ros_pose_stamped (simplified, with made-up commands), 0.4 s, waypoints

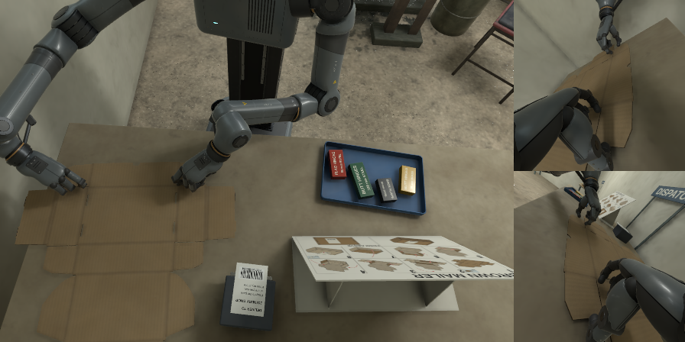R 600 -385 10, 3 11 -99, 28 95 12, 37, tips 15 9 112, 27 81 113, 6 44 75, -13 41 66. L 509 -49 9, 8 -8 -99, -72 69 -11, 36, tips 16 -10 112, 27 -81 113, 6 -44 75, -13 -40 67. Base. Camera 869 169 921, -43 -5 -90, -21 98 5
right_pose: {position: {x: 0.5999, y: -0.3852, z: 0.0095}, orientation: {x: 0.143, y: 0.988, z: 0.059, w: 0.008}}
right_gripper: {position: 0.0367}
right_thumb: {thumb_x: 0.0147, thumb_y: 0.0091, thumb_z: 0.1123}
right_index: {index_x: 0.0270, index_y: 0.0809, index_z: 0.1129}
right_middle: {middle_x: 0.0056, middle_y: 0.0436, middle_z: 0.0751}
right_ring: {ring_x: -0.0131, ring_y: 0.0406, ring_z: 0.0665}
left_pose: {position: {x: 0.5086, y: -0.0491, z: 0.0089}, orientation: {x: -0.392, y: 0.918, z: -0.053, w: 0.022}}
left_gripper: {position: 0.0360}
left_thumb: {thumb_x: 0.0157, thumb_y: -0.0096, thumb_z: 0.1121}
left_index: {index_x: 0.0270, index_y: -0.0806, index_z: 0.1131}
left_middle: {middle_x: 0.0056, middle_y: -0.0436, middle_z: 0.0746}
left_ring: {ring_x: -0.0131, ring_y: -0.0402, ring_z: 0.0669}
base: {forward: 0.0000, left: 0.0000, turn_left: 0.000}

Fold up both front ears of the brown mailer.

right_pose: {position: {x: 0.6013, y: -0.3855, z: 0.0080}, orientation: {x: 0.145, y: 0.987, z: 0.062, w: 0.006}}
right_gripper: {position: 0.0328}
right_thumb: {thumb_x: 0.0193, thumb_y: 0.0133, thumb_z: 0.1108}
right_index: {index_x: 0.0276, index_y: 0.0809, index_z: 0.1129}
right_middle: {middle_x: 0.0056, middle_y: 0.0439, middle_z: 0.0745}
right_ring: {ring_x: -0.0132, ring_y: 0.0405, ring_z: 0.0666}
left_pose: {position: {x: 0.5091, y: -0.0490, z: 0.0079}, orientation: {x: -0.395, y: 0.917, z: -0.056, w: 0.023}}
left_gripper: {position: 0.0329}
left_thumb: {thumb_x: 0.0187, thumb_y: -0.0126, thumb_z: 0.1111}
left_index: {index_x: 0.0274, index_y: -0.0807, index_z: 0.1131}
left_middle: {middle_x: 0.0056, middle_y: -0.0436, middle_z: 0.0747}
left_ring: {ring_x: -0.0132, ring_y: -0.0406, ring_z: 0.0671}
base: {forward: 0.0000, left: 0.0000, turn_left: 0.001}
